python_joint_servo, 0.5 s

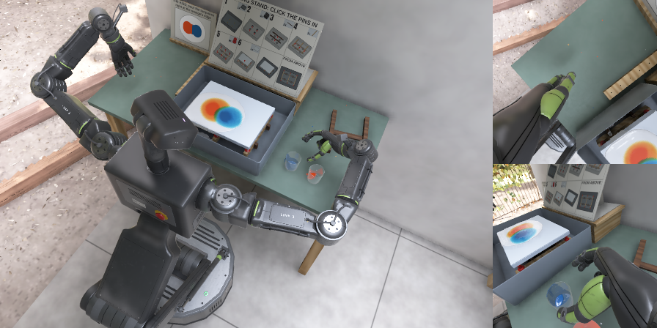R joints 95 80 -87 82 143 -80 -13, 417 -357 915, -36 61 -70, 86 51 0, 76, tips 15 1 124, 24 93 125, 7 92 125, -10 40 66, -22 38 59. L joints 126 77 -90 99 115 -107 119, 388 341 1013, 9 -78 -61, -15 -62 77, 28, tips 56 -103 74, 27 -143 97, 4 -150 106, -17 -145 98, -40 -123 85. Torso joints 235. Base. Camera -415 -460 2002, 51 21 -84, 46 -89 6
right.servo_j([1.664, 1.404, -1.524, 1.439, 2.494, -1.392, -0.235])
right.gripper.move(0.076)
right.move_thumb(0.015, 0.001, 0.124)
right.move_index(0.024, 0.093, 0.125)
right.move_middle(0.007, 0.092, 0.125)
right.move_ring(-0.010, 0.040, 0.066)
right.move_little(-0.022, 0.038, 0.059)
left.servo_j([2.204, 1.339, -1.578, 1.733, 2.002, -1.874, 2.072])
left.gripper.move(0.028)
left.move_thumb(0.056, -0.103, 0.074)
left.move_index(0.027, -0.143, 0.097)
left.move_middle(0.004, -0.150, 0.106)
left.move_ring(-0.017, -0.145, 0.098)
left.move_little(-0.040, -0.123, 0.085)
torso.move(0.235)
base.move(0.000, 0.000, 0.000)

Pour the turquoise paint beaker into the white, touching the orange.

right.servo_j([1.753, 1.333, -1.437, 1.310, 2.460, -1.546, -0.133])
right.gripper.move(0.077)
right.move_little(-0.021, 0.038, 0.059)
left.move_thumb(0.056, -0.104, 0.074)
left.move_index(0.026, -0.143, 0.097)
left.move_middle(0.004, -0.153, 0.102)
left.move_ring(-0.018, -0.144, 0.098)
left.move_little(-0.039, -0.123, 0.085)
